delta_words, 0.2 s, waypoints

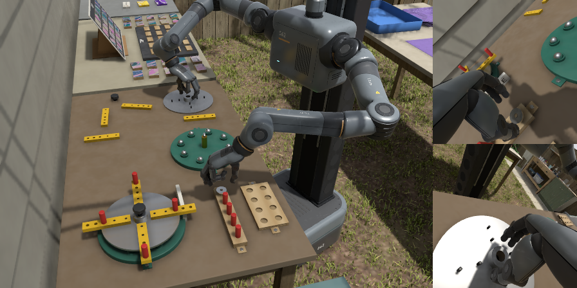R -124 832 1537, 0 100 0, 85 0 -52, 53, tips 17 12 124, 27 82 125, 6 81 125, -13 40 66. L 16 796 922, 1 100 0, 100 -1 2, 52, tips 17 -13 124, 27 -81 125, 6 -81 125, -13 -40 67. Base. Camera 871, 0 58 81, 100 0 0

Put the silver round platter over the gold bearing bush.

R right 1 down 12 tipaway 0 close 8t500504500i500495500m500495500r500500499 L right 0 open 1t500500500i500500500m500499500r500500500 B500500500
